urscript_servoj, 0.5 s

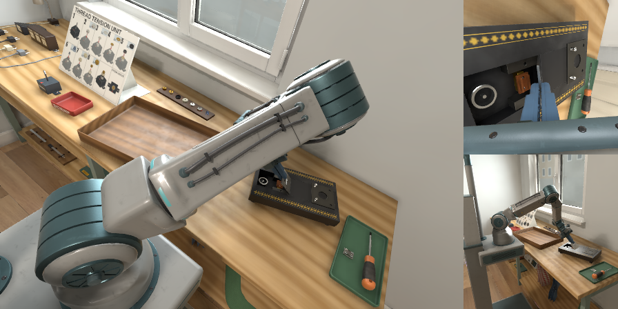R joints 33 60 45 109 -105 74 -126, 592 -135 90, 25 -66 -71, 25 -66 71, 2. Torso joints 532. Base. Camera 3 -196 662, 66 29 -69, 55 -81 18
servoj([0.5772, 1.0509, 0.7895, 1.9098, -1.8301, 1.2987, -2.1934])
rq_move(250)
set_torso([0.532])
set_base([0.000, 0.000, 0.0000])

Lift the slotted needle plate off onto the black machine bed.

servoj([0.5938, 1.0033, 0.7584, 1.9729, -1.8697, 1.3197, -2.1562])
rq_move(255)
set_base([0.000, 0.000, -0.0004])
